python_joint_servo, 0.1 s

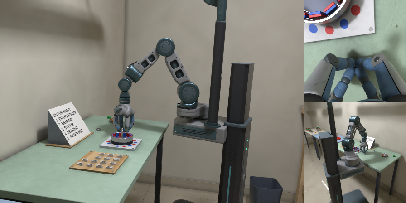R joints -81 54 22 120 0 38 64, 390 314 23, 0 0 -100, 79 -61 0, 6, tips 0 -12 155, 12 0 155, 0 12 155, -13 0 155. Torso joints 568. Base. Camera -429 1643 456, 43 -89 -16, -89 -45 5
arm.servo_j([-1.409, 0.945, 0.389, 2.090, 0.004, 0.658, 1.116])
arm.gripper.move(0.006)
arm.move_thumb(0.000, -0.012, 0.155)
arm.move_index(0.012, 0.000, 0.155)
arm.move_middle(0.000, 0.012, 0.155)
arm.move_ring(-0.013, 0.000, 0.155)
torso.move(0.568)
base.move(0.000, 0.000, 0.000)

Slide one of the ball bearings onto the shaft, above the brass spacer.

arm.servo_j([-1.407, 0.942, 0.366, 2.086, 0.005, 0.686, 1.117])
arm.gripper.move(0.000)
arm.move_thumb(0.000, -0.008, 0.153)
arm.move_index(0.003, 0.000, 0.150)
arm.move_middle(0.000, 0.003, 0.150)
arm.move_ring(-0.004, 0.000, 0.150)
